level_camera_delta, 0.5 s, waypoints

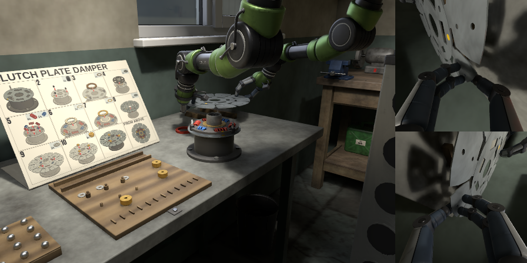R 177 274 1315, -85 53 2, -51 -79 -34, 3, tips 0 -15 145, 12 10 146, -12 0 143. L -36 274 1169, 8 53 85, -40 79 -46, 3, tips 0 16 144, 12 -9 147, -12 1 142. Base. Camera 347, 0 32 95, 100 1 0

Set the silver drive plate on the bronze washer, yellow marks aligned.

R591443450501454500497t500514494i500486494m500497499 L665444378499453501497t500487495i500515494m500501500 B500500500
